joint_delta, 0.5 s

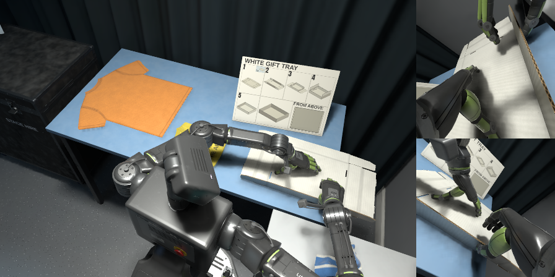R joints 57 112 -62 132 72 -25 29, 391 -388 858, 35 6 -94, 92 17 35, 43, tips 15 16 125, 21 74 125, 4 75 125, -12 75 122, -27 77 109. L joints 88 -18 -88 57 -105 55 -162, 474 -274 795, 2 0 -100, -51 86 -1, 96, tips 14 37 105, 20 -131 106, 4 -148 107, -13 -131 104, -31 -125 83. Torso joints 232. Base. Camera -324 -269 1892, 56 29 -78, 48 -88 1

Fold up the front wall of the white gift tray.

R496424522465449456539486t501506499i500500500m500500500r500500500l500500500 L488497492493500496495500t501499501i501501501m501509507r500500500l500500500 B500500500
